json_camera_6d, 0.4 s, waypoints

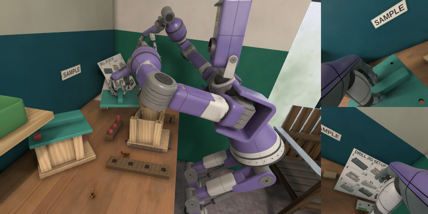R -82 -362 1029, -11 89 45, -92 -26 29, 96, tips 15 -12 123, 21 106 124, 4 106 125, -13 107 122. L -194 -68 789, -11 88 45, 97 -1 24, 17, tips 16 -30 124, 24 -61 125, 6 -61 125, -10 -43 56. Base. Camera 516, 11 -89 -45
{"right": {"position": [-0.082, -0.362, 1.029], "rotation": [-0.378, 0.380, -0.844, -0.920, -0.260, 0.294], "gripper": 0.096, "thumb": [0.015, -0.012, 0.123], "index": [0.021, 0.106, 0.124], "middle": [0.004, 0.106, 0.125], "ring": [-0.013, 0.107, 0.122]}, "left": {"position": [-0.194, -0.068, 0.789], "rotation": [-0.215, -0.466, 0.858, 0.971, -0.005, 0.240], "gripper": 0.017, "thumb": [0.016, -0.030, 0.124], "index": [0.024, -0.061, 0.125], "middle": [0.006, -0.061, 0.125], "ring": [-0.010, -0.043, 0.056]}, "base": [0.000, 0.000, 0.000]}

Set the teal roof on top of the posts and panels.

{"right": {"position": [-0.082, -0.362, 1.029], "rotation": [-0.378, 0.380, -0.844, -0.919, -0.261, 0.294], "gripper": 0.096, "thumb": [0.015, -0.012, 0.123], "index": [0.021, 0.106, 0.124], "middle": [0.004, 0.106, 0.125], "ring": [-0.013, 0.107, 0.122]}, "left": {"position": [-0.181, -0.064, 0.779], "rotation": [-0.509, -0.442, 0.739, 0.854, -0.149, 0.498], "gripper": 0.002, "thumb": [0.018, -0.052, 0.116], "index": [0.022, -0.052, 0.122], "middle": [0.006, -0.051, 0.120], "ring": [-0.010, -0.043, 0.056]}, "base": [0.000, 0.000, 0.000]}
